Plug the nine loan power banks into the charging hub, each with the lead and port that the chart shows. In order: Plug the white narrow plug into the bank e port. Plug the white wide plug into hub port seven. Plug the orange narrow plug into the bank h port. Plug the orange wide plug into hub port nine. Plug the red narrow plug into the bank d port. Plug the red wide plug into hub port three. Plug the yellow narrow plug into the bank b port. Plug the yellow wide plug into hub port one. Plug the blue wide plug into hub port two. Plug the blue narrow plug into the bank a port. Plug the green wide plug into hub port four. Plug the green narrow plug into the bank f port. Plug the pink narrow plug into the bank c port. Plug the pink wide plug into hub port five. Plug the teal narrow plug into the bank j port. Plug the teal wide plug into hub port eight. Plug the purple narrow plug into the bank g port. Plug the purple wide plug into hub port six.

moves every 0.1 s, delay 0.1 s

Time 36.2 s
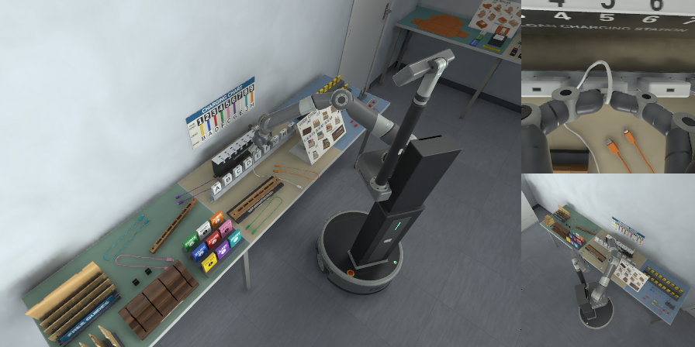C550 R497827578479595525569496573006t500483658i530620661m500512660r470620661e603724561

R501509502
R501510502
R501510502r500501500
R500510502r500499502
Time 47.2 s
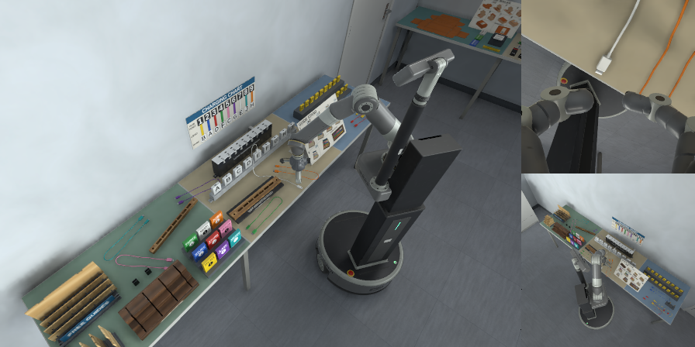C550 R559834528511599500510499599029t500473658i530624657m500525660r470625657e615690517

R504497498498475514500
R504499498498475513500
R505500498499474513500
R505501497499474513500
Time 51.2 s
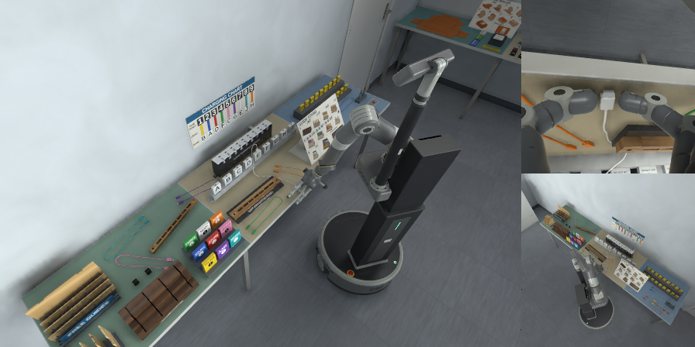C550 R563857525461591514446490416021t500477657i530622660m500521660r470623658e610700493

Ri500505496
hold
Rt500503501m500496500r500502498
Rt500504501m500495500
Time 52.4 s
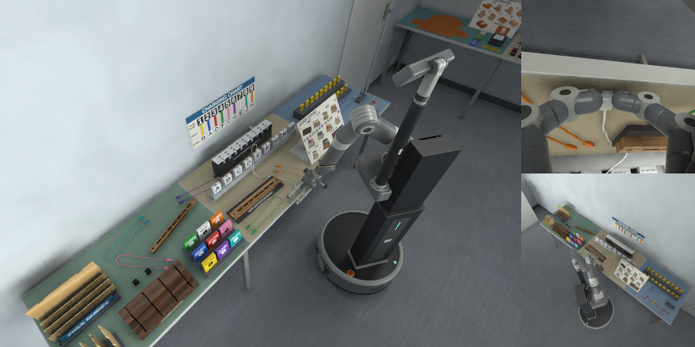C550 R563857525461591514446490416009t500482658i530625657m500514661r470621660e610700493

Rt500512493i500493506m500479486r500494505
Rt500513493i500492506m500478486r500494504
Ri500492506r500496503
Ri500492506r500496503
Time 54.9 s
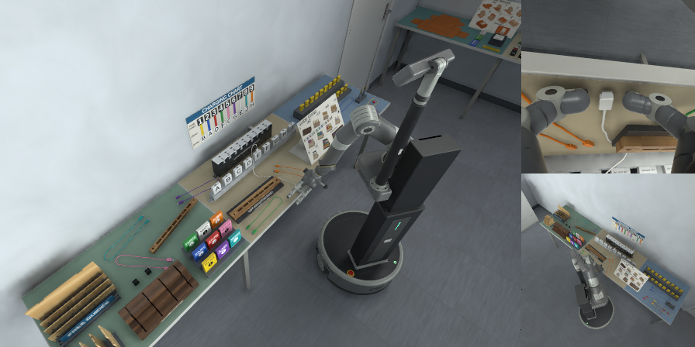C550 R563857525461591514446491416033t500469658i530625657m500525660r470625657e610700492

R500489500t500499503
R500477500499501500500t500500502
R500472501495506501500t500503499
R500475501490512503500t500504498
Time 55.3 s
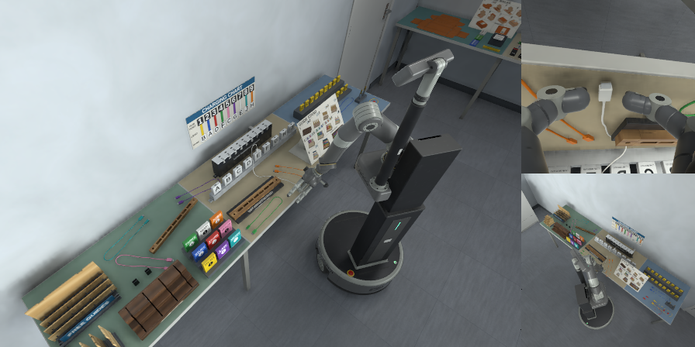C550 R563852525462591514446490416034t500469661i530625657m500525660r470625657e614695494

R500483501486518503500
R500489501484521503500t500502498
R500492501483521501500
R500494501483521500500
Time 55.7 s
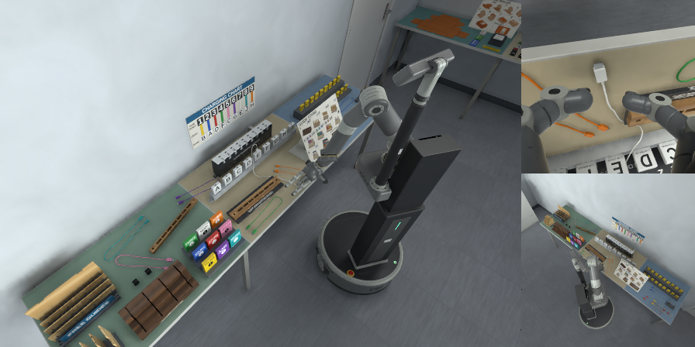C550 R563844525460591507428473436030t500472659i530625657m500525660r470625657e620687509

R499494501483521499500
R500494500483521497500
R499493501484522495500
R499494502484523494500
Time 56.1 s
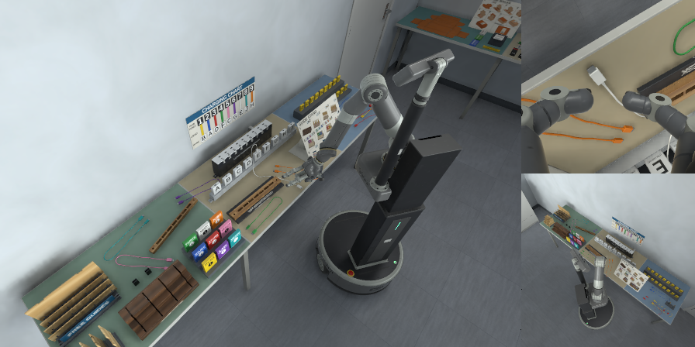C550 R564841525462592497412463470030t500473658i530625657m500525660r470625657e624684528

R499494501485524492500
R499494501487524489500
R498494500489523487500
R498494500491523486500
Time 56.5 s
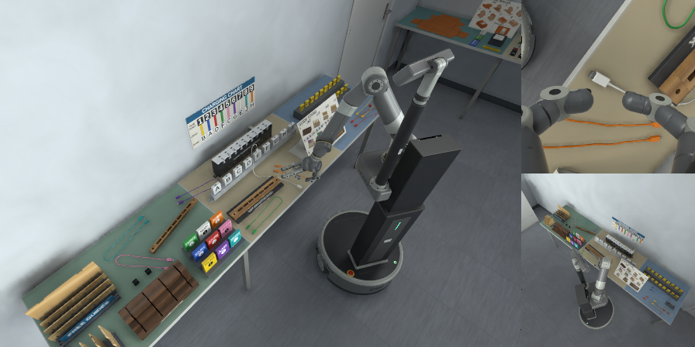C550 R563838525471595489405472512030t500473658i530625657m500525660r470625657e628684540

R498495500493523485500
R498495500496523484500
R497495501498523483500
R496494501500522483500
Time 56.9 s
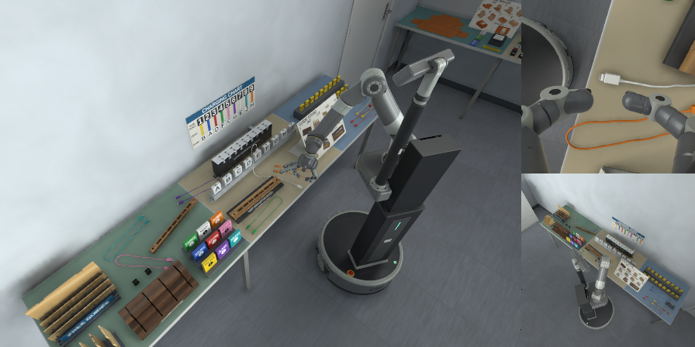C550 R563836525489598486412496548030t500473658i530625657m500525660r470625657e625685536

R496495501502522482500
R496496501504522482500
R496497502505522482500
R495498503506522483500
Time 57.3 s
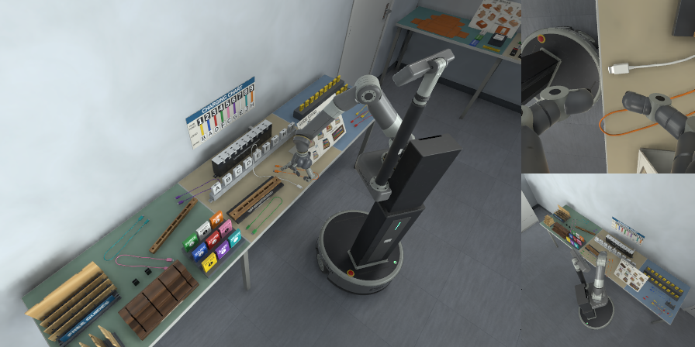C550 R562833526510599488436516575030t500473658i530625657m500525660r470625657e617689528

R495499503508522483500
R495501503509522484500
R494503503510522485500
R495505503510522486500
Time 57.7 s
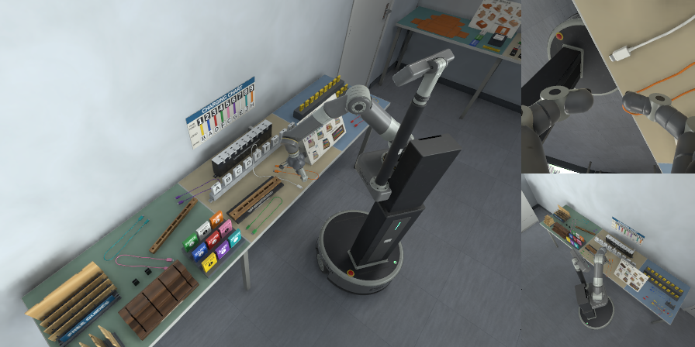C550 R560833527531594491471519594030t500473658i530625657m500525660r470625657e608698522

R496506502511523488500
R497508502512524490500
R498510502512524492500
R499512502511525495500
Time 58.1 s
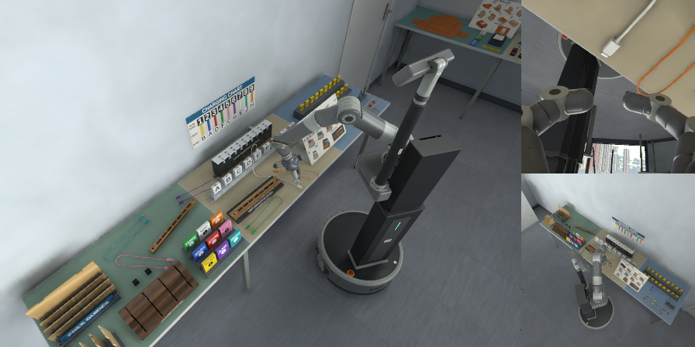C550 R558835528546589492509505599030t500473658i530625657m500525660r470625657e599709517

R500515502509526500500
R500518502507524504500
R501523502504516504500
R500526501502507503500
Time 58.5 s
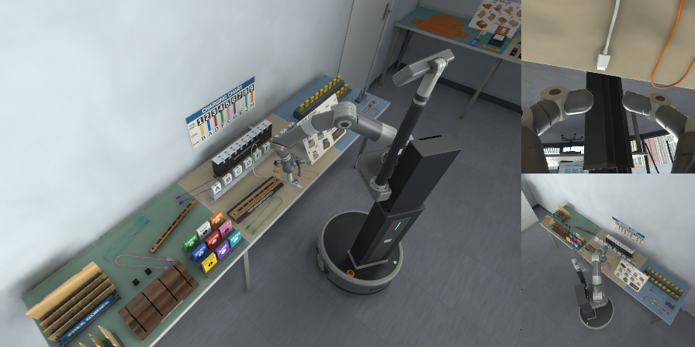C550 R558842529544589487546491588030t500473658i530625657m500525660r470625657e596713516

R499517500
hold
R501499500
hold
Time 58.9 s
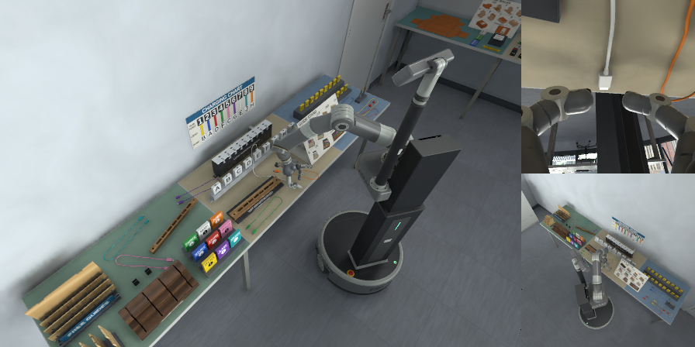C550 R558849529541590485552490585030t500473658i530625657m500525660r470625657e595716516

R500501500t500503500m500496500
R499505501500500501500t500501499i500499501m500496498r500499501
R499510502501501502500t500505498i500495504m500490496r500495505
R499513502t500500499i500500499m500498499r500500501
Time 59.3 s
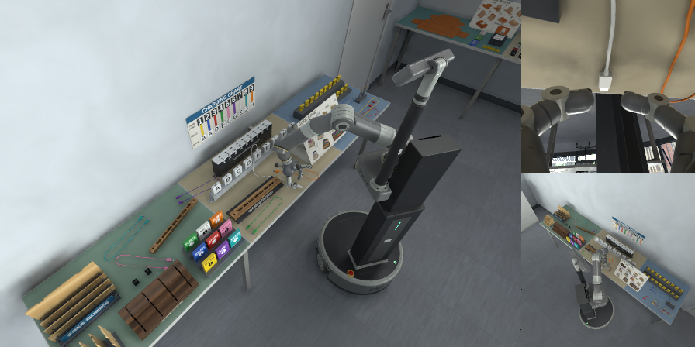C550 R558850529540590486552491585026t500474658i530624657m500523660r470625657e594716516

R500513501501501502500t500504499i500497503m500493498r500496503
R500511501t500501501i500503497m500503502r500502498
R500509500t500501500i500501500m500499500r500501499
R500506500t500500501i500501499m500505502r500503497
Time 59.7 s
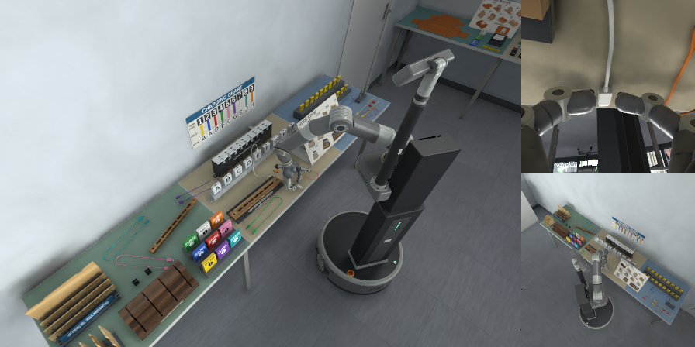C550 R557855530538591486553491584018t500476657i530623658m500517658r470619662e593719516

R500504500i500504497m500503501r500505496
Ri500502498
hold
Rr500504496
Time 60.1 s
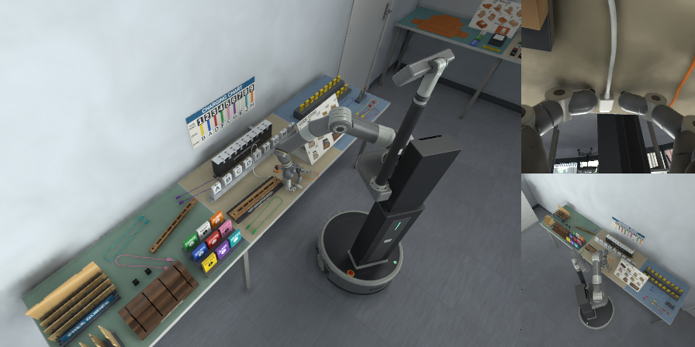C550 R557857530538592486553491584021t500477657i530625657m500521660r470621660e593720516

Ri500502498r500503497
Rt500504501m500496500
R501501500r500503497
R502500500t500504501m500496500
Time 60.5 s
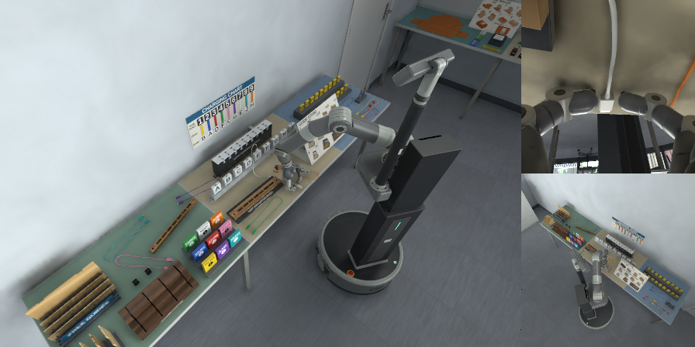C550 R557857530537592486553491584019t500478657i530622659m500520660r470622660e593720516

R502501500t500503501m500496501
Rt500503501m500496501
Rm500495500
Rt500503500m500498499
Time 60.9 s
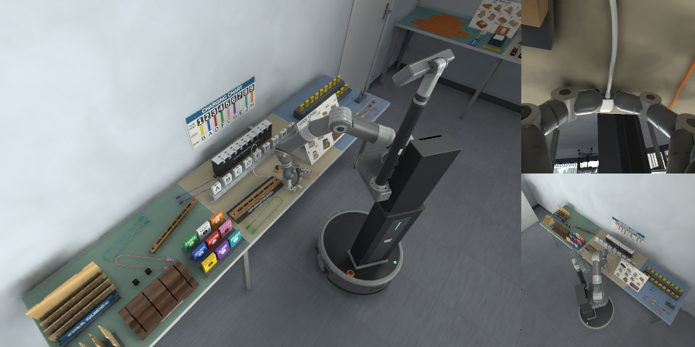C550 R557857529537592486553491584010t500482658i530622659m500515661r470621660e593720516

Rt500501499i500502498m500495497r500503497
Ri500500499m500495497r500501499
R501500501t500502498i500499501m500494497
R500488501r500501499
R499473502500501501500i500501499m500495498r500501499
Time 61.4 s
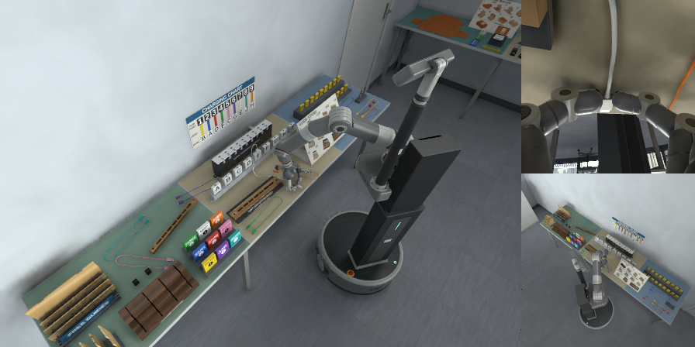C550 R557857530537592486553491584009t500482658i530619662m500514660r470619662e593720516

R495458505499502505500i500499500m500494498r500499500
R493450508498503509500t500504498i500497502m500493497r500499501
R490445511498503514500t500505498i500493505r500498501
R489443513497503517500i500492506m500492496r500499501
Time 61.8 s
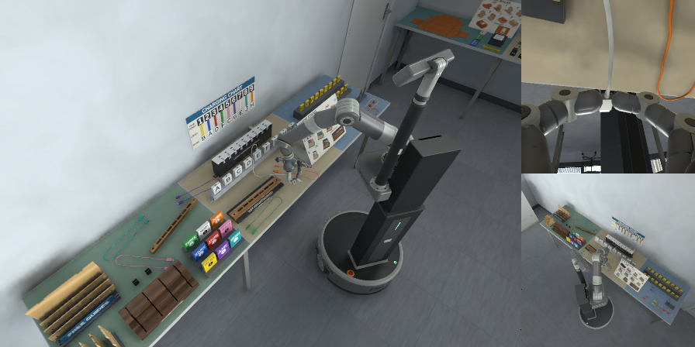C550 R555841532530594484556496583009t500482658i530618662m500514660r470615665e601706518

R489444512497501521500t500506497i500492506m500491496r500497502
R490447512499500524500t500507496i500492505m500490495r500494504
R490450511501499526500i500494504m500489494r500497502
R491454511504498527500t500508496m500488494r500497502
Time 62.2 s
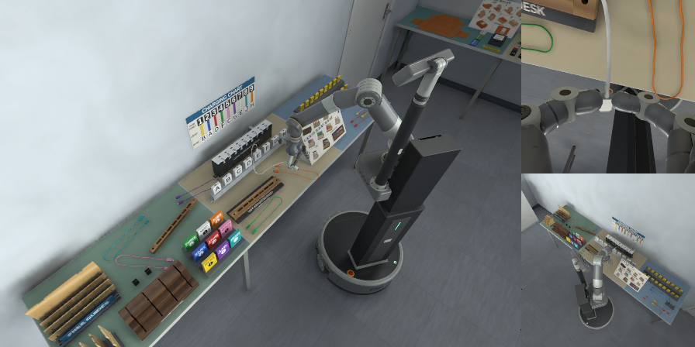C550 R550817537499598481556517581009t500482658i530610669m500514660r470612667e621686522

R489460512508498527500i500497502r500498501
R486465513511499527500t500509495i500499501m500487493
R483471515515499524500m500486492
R480478518518500521500t500509495m500485492r500498501
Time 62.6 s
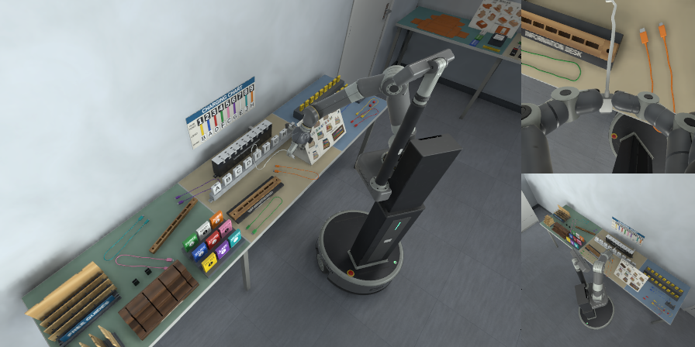C550 R543798542460591491543528586008t500482658i530605671m500514661r470608669e643673523

R477484519521501518500t500510494i500501499m500484491r500497502
R476490519522501514500
R479494515520501510500t500511494m500483490r500496502
R483498512517502507500t500511493i500498501e484506483
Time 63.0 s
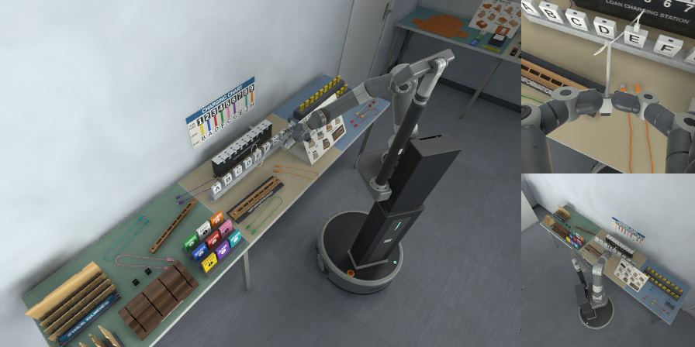C550 R534790552437576516537512592008t500482658i530606671m500514661r470606671e648671521

R483499511518503505500t500512493i500496502m500482489r500497501e480508481
R480500516522504503500i500495502m500481489r500496502e472513474
R476499516526504502500t500513492i500495502m500480488r500496502e465519465
R473498517528506501500i500495502r500496502e461524464
